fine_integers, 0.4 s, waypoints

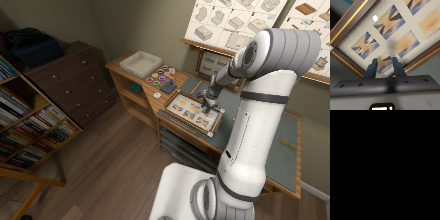R 551 72 908, 1 5 -100, 80 59 3, 39. Base. Camera -4 173 1526, 59 19 -78, 30 -95 0
55126,7219,90811,-14076,-27898,-686,3880,0,0,0

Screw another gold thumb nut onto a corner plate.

57353,-4285,90318,-6542,-30594,-236,3880,9,0,0
